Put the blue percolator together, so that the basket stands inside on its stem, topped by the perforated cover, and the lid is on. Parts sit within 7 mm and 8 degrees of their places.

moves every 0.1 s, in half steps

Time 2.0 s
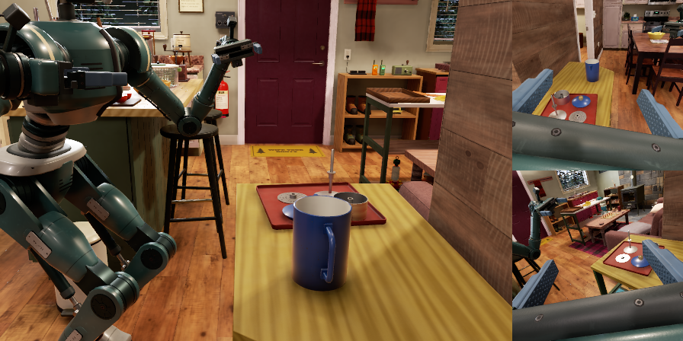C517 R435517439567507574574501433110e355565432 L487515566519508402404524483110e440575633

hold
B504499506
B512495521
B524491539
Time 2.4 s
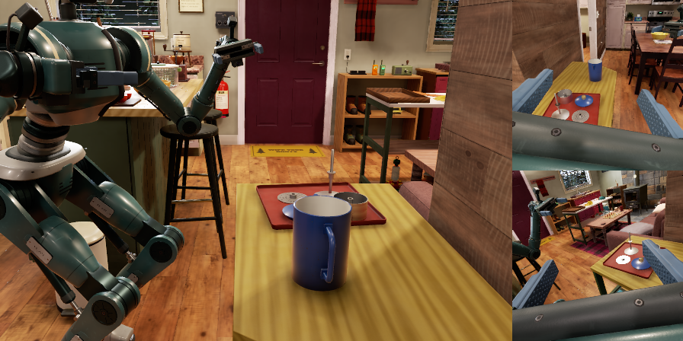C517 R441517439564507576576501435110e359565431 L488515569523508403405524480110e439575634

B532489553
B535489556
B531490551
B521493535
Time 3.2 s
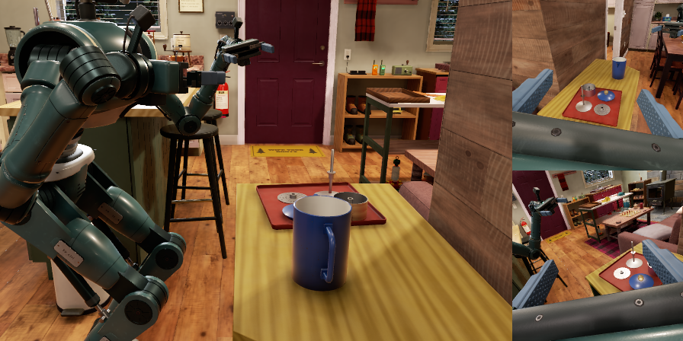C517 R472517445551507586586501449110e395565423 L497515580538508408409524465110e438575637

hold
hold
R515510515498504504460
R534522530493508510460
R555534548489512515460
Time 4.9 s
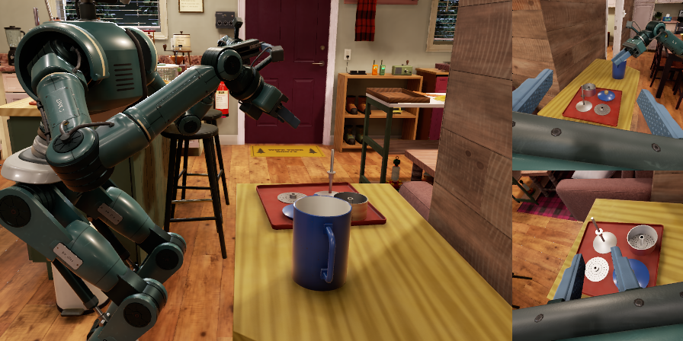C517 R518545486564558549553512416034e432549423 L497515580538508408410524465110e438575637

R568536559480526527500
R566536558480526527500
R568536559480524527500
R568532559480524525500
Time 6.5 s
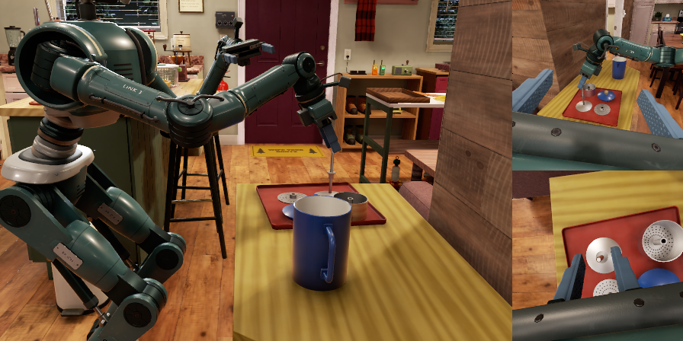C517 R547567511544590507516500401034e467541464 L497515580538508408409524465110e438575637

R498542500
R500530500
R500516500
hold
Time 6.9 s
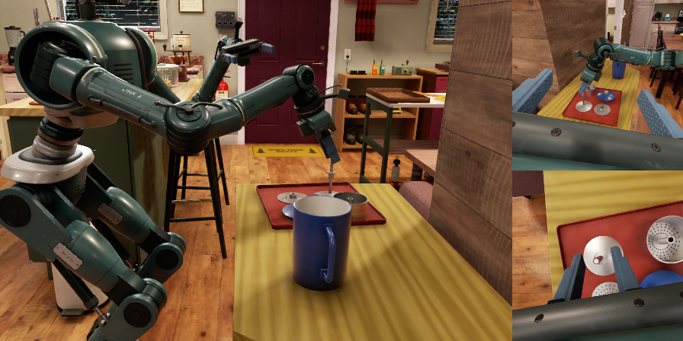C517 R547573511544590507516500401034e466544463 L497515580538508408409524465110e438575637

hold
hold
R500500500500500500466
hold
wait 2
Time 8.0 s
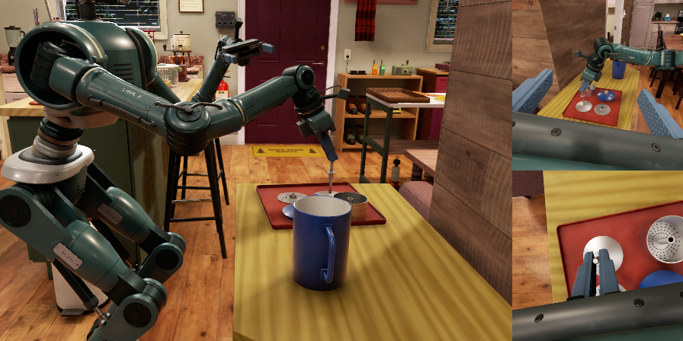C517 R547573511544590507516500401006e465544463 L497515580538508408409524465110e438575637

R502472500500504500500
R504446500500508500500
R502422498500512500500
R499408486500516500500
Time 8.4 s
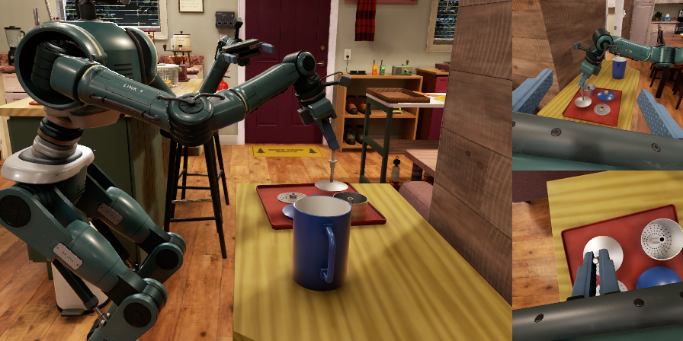C517 R548563511544590505511500401006e468539464 L497515580538508408409524465110e438575637

R492404465500518500500
R488418437500520500500
R484438413500520500500e491480457
R479458396498518502500
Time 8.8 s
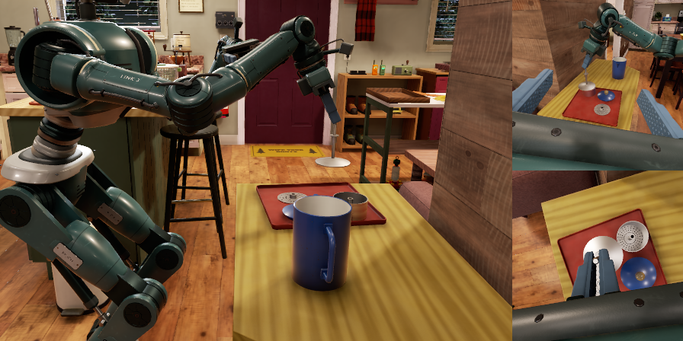C517 R545546499544590499497500400006e468532459 L497515580538508408409524465110e438575637

R477468390498518502500
R477470390500520500500
R479470392500520500500
R479470390500520500500
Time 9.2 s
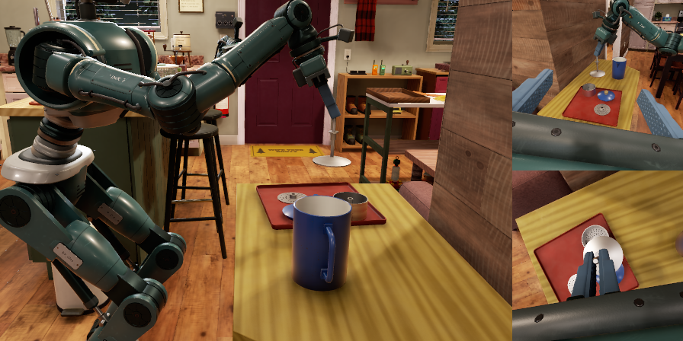C517 R541540477544590493484500401006e462530447 L497515580538508408409524465110e438575637

R477470390498518500500e468474442
R475474390500518500500e462478441
R475476388500520500500
R473486390500520500500
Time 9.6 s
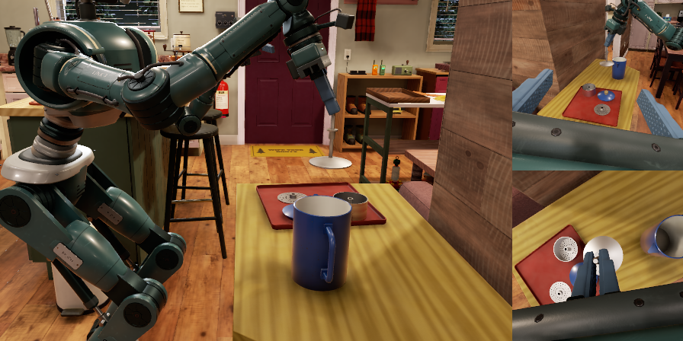C517 R535534454542590487471500404006e455526435 L497515580538508408409524465110e438575637

R469494390498520500500
R467502392498518500500
R467508398500518502500
R470508412500516502500
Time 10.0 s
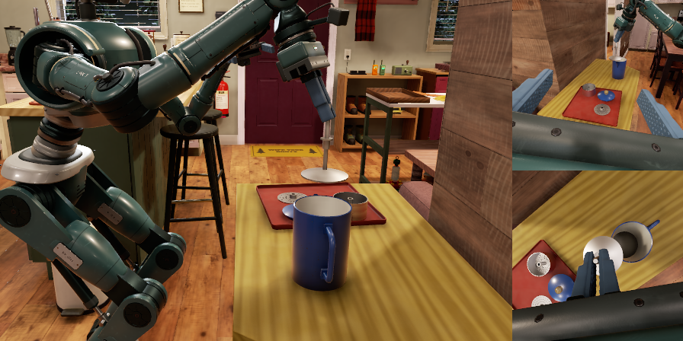C517 R529534431540590481458500409006e446526426 L497515580538508408409524465110e438575637

R478508436500512500500
R487504461
R495502484
hold
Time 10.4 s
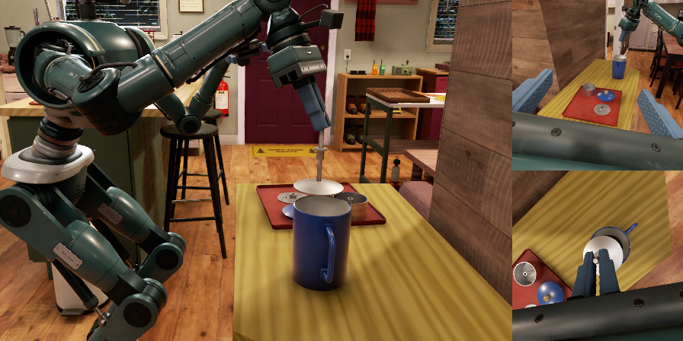C517 R525535422539590479453500412006e441526422 L497515580538508408409524465110e438575637

hold
R503502486
R506506472
R506516468
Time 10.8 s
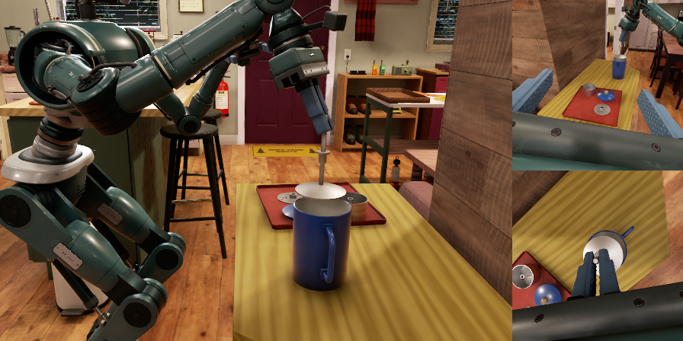C517 R526536419539590479453500412006e441526422 L497515580538508408409524465110e438575637

R505526478500500498500
R503542490
R500552498
R500568500
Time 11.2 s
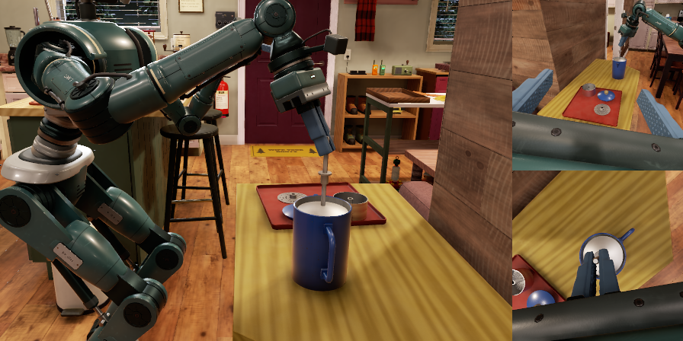C517 R527543416539590479453500412006e439529421 L497515580538508408409524465110e438575637

R500578500
R500586502
R498582502
R498574502502500500500
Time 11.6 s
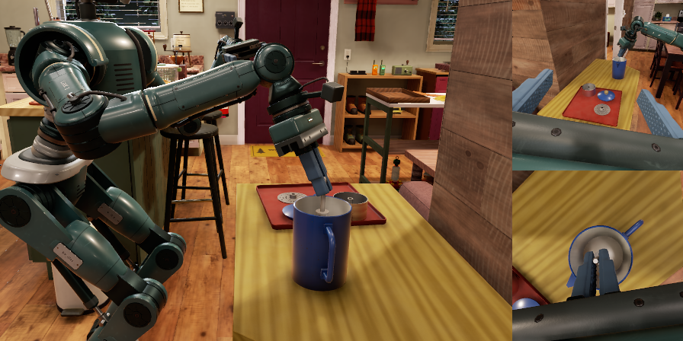C517 R527562417539589479453500412006e434535419 L497515580538508408409524465110e438575637

R500562500
R500544500
R500530500
R500520500
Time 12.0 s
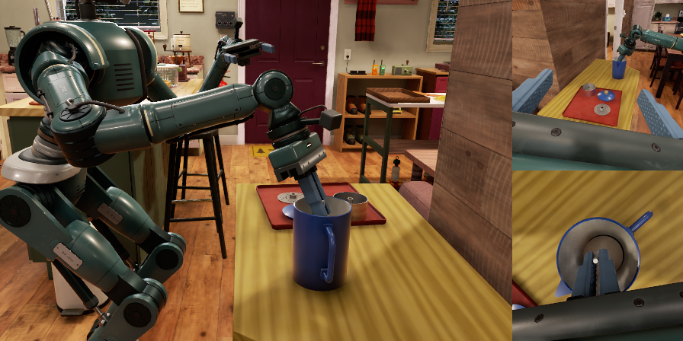C517 R527570417539590480453501412006e432538419 L497515580538508408409524465110e438575637

R500518500500500500520
R500512502
hold
R500500500
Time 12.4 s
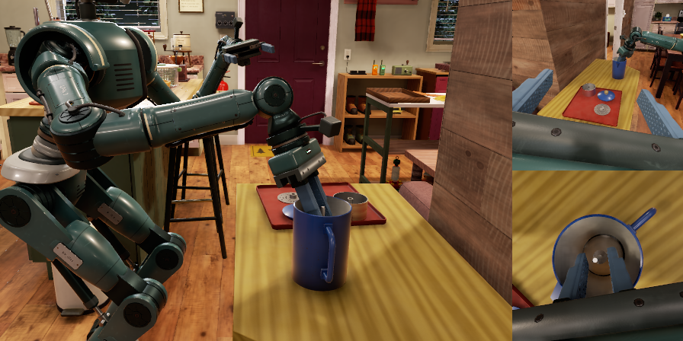C517 R527573417539590480453501412026e432539419 L497515580538508408409524465110e438575637

hold
hold
R500478500500496500500
R500452502500492500500
R503422508500490500500
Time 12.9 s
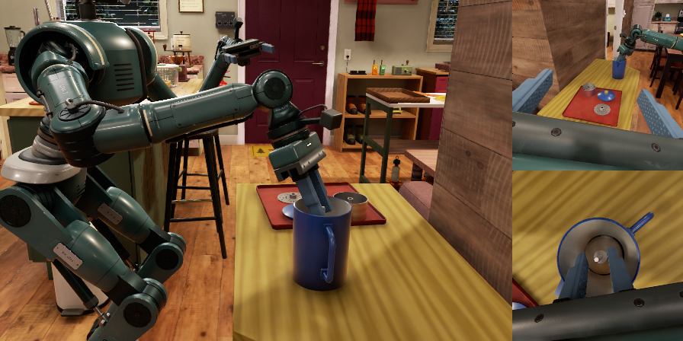C517 R527568417540590481456501410026e432537419 L497515580538508408409524465110e438575637

R509412519500486500497
R521432551500484500500
R535466584498484500500
R543492603498484500500
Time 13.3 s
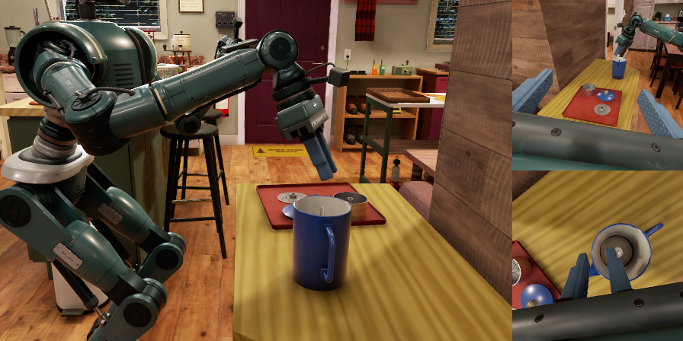C517 R530555424542590485464501407023e439534422 L497515580538508408410524465110e438575637

R543502607500484500500
R543512607500484500500
R543520605500482500500
R541532603500482500500
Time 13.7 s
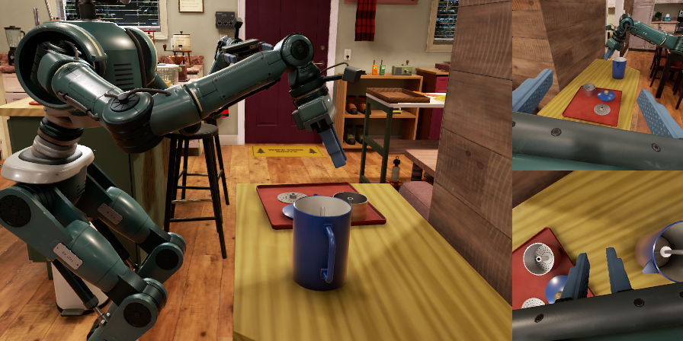C517 R540557449543590490477500403023e450535432 L497515580538508408409524465110e438575637

R540542599500482498500
R538556595500484498500
R536562591502484500500
R535562584502484500500
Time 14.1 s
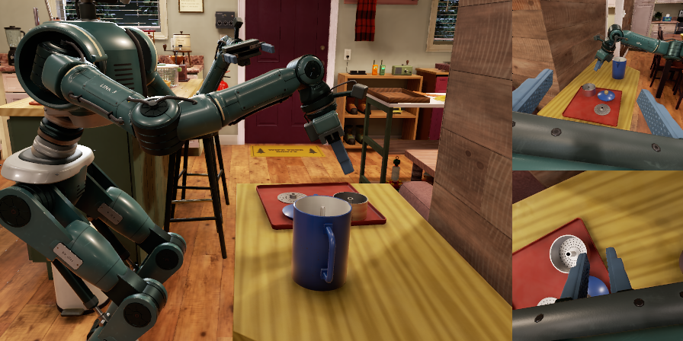C517 R548567468544590495488500401023e457539442 L497515580538508408410524465110e438575637

R531560578500484500500
R524548560500488498500
R515532541500492498500
R509516521
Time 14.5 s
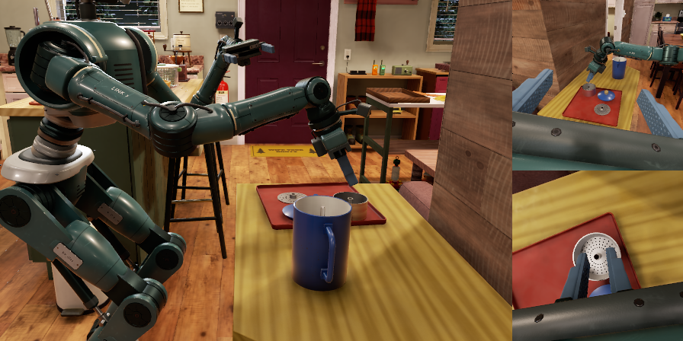C517 R553578481545589499497500400023e461543451 L497515580538508408410524465110e438575637

hold
hold
hold
hold
R500520500
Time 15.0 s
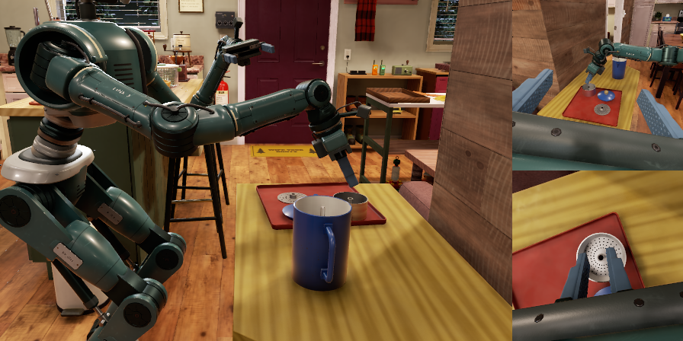C517 R554578482545589499498500400023e461543452 L497515580538508408409524465110e438575637

R500542498
R500556498
R500550500
R500542502
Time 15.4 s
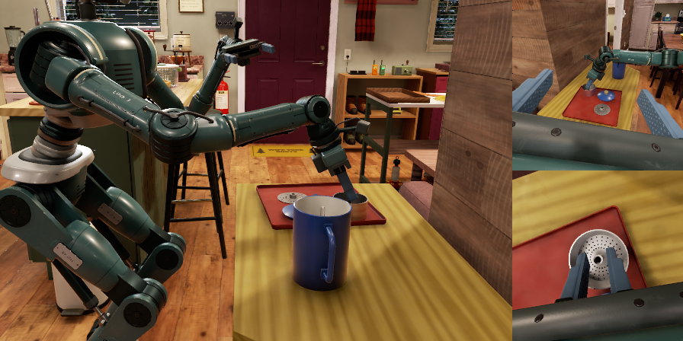C517 R554588482545589499498500400023e460547453 L497515580538508408409524465110e438575637

R500530500
R500516500
hold
hold
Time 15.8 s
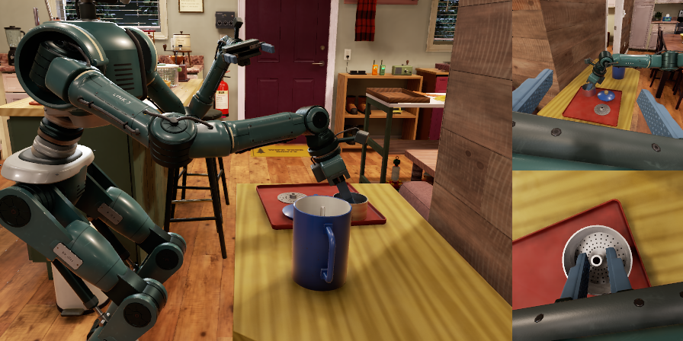C517 R554592482545589499498500400023e460548453 L497515580538508408409524465110e438575637

hold
R500498500500500500477
hold
hold
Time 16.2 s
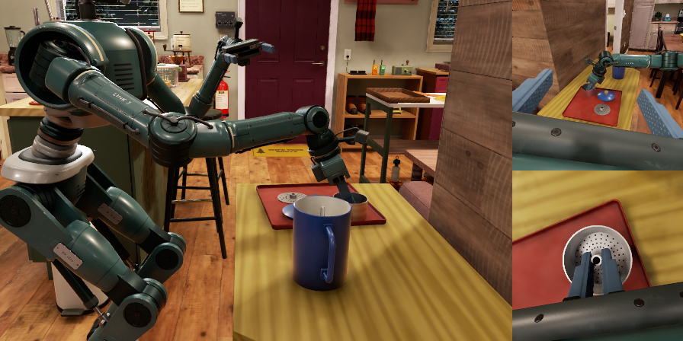C517 R554592482545589499498500400011e460548453 L497515580538508408409524465110e438575637

hold
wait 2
R500490500500502500500
R500474500500504500500
R500446498500508500500
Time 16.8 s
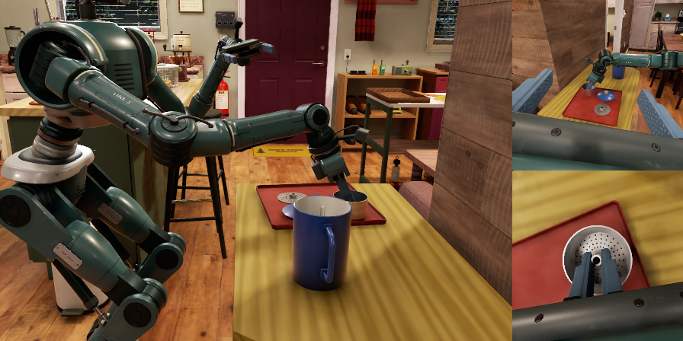C517 R554590482545589499496500400011e460547453 L497515580538508408409524465110e438575637

R500418498500512500500
R500398494500514500500
R497390488500516500500e516458501
R488398467500518502500
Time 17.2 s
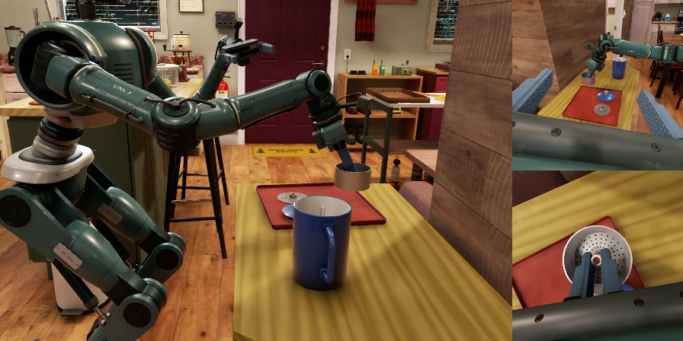C517 R554574481545589495488500401011e463540452 L497515580538508408409524465110e438575637

R476416442498518500500
R467438416498516500500
R460456401500516500500
R459470395500516502500
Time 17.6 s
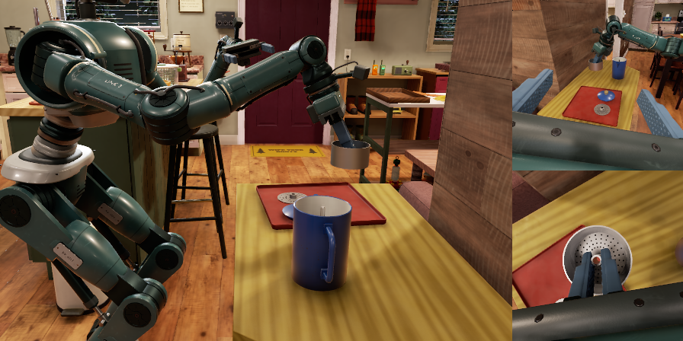C517 R547556465544589489475500403011e459535443 L497515580538508408409524465110e438575637

R455476393500518502500
R451482395500518500500
R447490396500518500500
R444500400500516500500
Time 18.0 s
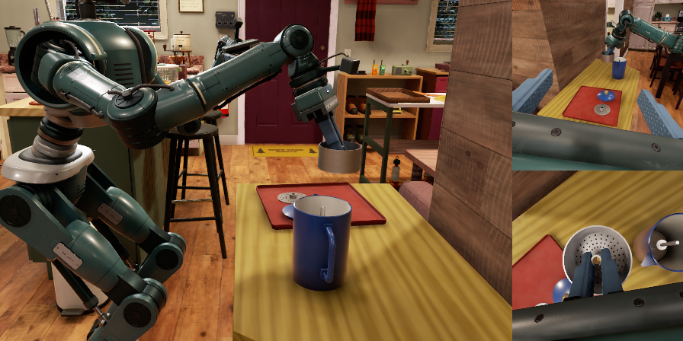C517 R537552443542589483463500407011e449534430 L497515580538508408409524465110e438575637

R444508406500516500500
R449510420500514500500
R460508441500510502500
R476506464500506502500
